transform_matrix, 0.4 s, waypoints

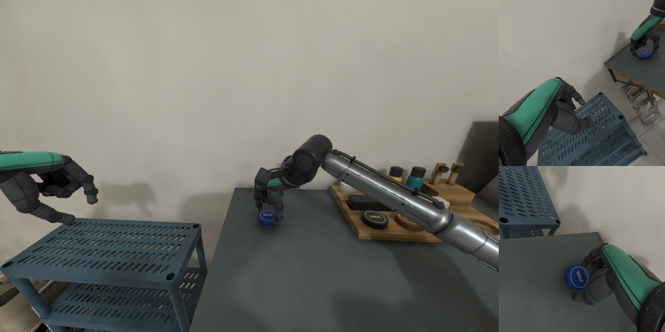R 602 10 29, 0 0 -100, 76 65 0, 32, tips 15 13 124, 15 77 125, 7 44 65, -10 41 57, -22 41 52. L 433 328 159, 23 -15 -96, -95 16 -25, 14, tips 15 -26 124, 15 -68 125, 6 -43 74, -10 -40 66, -21 -39 60. Base. Head 6 10. Camera 204 10 342, 91 10 -40, 10 -99 -2
right matrix: -0.650 0.760 -0.004 0.602 0.760 0.650 -0.001 0.010 0.002 -0.004 -1.000 0.029; gripper: 0.032; thumb: 0.015 0.013 0.124; index: 0.015 0.077 0.125; middle: 0.007 0.044 0.065; ring: -0.010 0.041 0.057; little: -0.022 0.041 0.052
left matrix: -0.196 -0.953 0.230 0.433 -0.975 0.164 -0.150 0.328 0.105 -0.254 -0.961 0.159; gripper: 0.014; thumb: 0.015 -0.026 0.124; index: 0.015 -0.068 0.125; middle: 0.006 -0.043 0.074; ring: -0.010 -0.040 0.066; little: -0.021 -0.039 0.060
base: 0.000 0.000 0.000
head: 0.105 0.174

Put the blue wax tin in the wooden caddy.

right matrix: -0.650 0.760 -0.003 0.602 0.760 0.650 -0.001 0.006 0.002 -0.003 -1.000 0.055; gripper: 0.018; thumb: 0.016 0.029 0.122; index: 0.016 0.063 0.123; middle: 0.007 0.045 0.063; ring: -0.011 0.042 0.056; little: -0.021 0.042 0.052
left matrix: -0.196 -0.953 0.230 0.432 -0.975 0.164 -0.150 0.328 0.105 -0.254 -0.961 0.159
